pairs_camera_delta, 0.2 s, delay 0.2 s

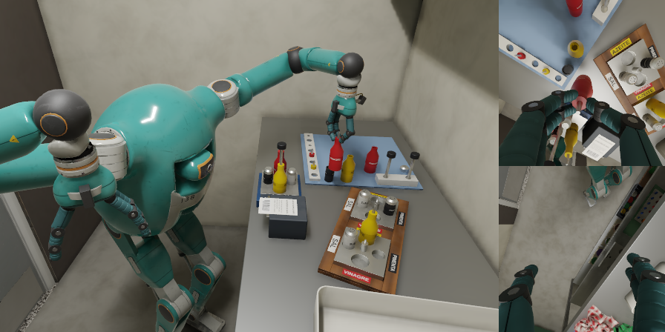R -261 128 593, 0 85 52, 89 -24 39, 126, tips 0 -75 146, 12 74 147, -12 74 147. L 292 -92 1089, 0 84 54, 44 49 -76, 9, tips 0 13 143, 12 -13 145, -12 -13 146. Base. Camera 707, 0 -85 -53

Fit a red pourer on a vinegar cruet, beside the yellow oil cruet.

R: position x=+0 y=+0 z=+0 | L: position x=-11 y=+45 z=-107 rotation rx=-0.2 ry=-0.1 rz=+0.1 grip=-9 thumb thumb_x=+0 thumb_y=-38 thumb_z=-27 index index_x=+0 index_y=+32 index_z=-18 middle middle_x=+0 middle_y=+34 middle_z=-20 | base forward=+0 left=+0 turn_left=+0.0
